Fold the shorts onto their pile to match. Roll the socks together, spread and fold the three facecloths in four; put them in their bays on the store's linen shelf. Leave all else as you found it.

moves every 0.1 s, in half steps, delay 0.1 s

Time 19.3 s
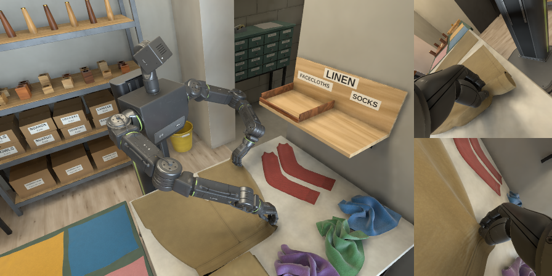C536 R544720403510598482588500548000t514544599i517552605m504550605r490546602l477547592e451650406 L525716492500600500588500547000t514459601i517448606m504452604r489455603l477454592e532665573

R469446485 L468412487r500502499e526444495
R470448485 L463414482l500501500e527444490
R470450485 L460416479m500510496e524452485
R469452485 L454420478e523456480
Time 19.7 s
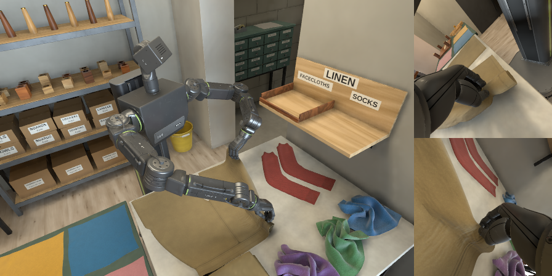C536 R540713401510598481588500548000t514544599i517552605m504550605r490546602l477547592e447645401 L521704490501600500588499548000t515459601i519448606m504452604r489456602l477455592e535658573

R467454483 L448424474t503472480e520470474
R465456482502500500500 L443430471t503471480e520476465
R461458481 L437432468500500500500i497527487m501509495e521476460
R460460479502500498500 L434436467r500501500e521480451
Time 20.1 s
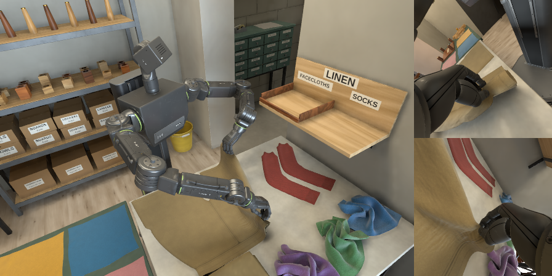C536 R535705398510598482588500548000t514544599i517552605m504550605r490546602l477547592e441638396 L512691485501600500588499548000t515459601i519448606m503453604r489456602l477455592e539651567

R456464478 L430440466l500501500e520484445
R456466478501500496500 L426446463r500501500e520488437
R454470478 L425452461500500500500e521480431
R454474476503500497500 L423460461500500498500e519480422
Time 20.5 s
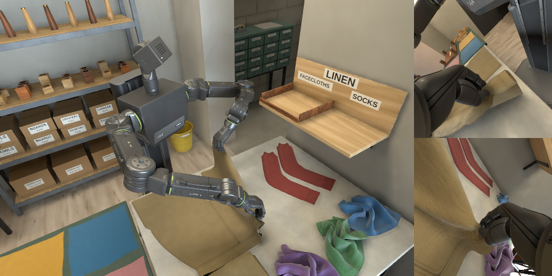C536 R528700394511598483588498548000t514544599i517552605m504550605r490546602l477547592e433634391 L501682479501600500588499548000t515459601i519448606m504453604r489457602l477456592e543648558

R452478475503500495500 L423466461e515482415
R450480475504500493500 L419470460500500498500
R448482474504500493500 L419474458502500498500
R448486474504500493500 L415476457
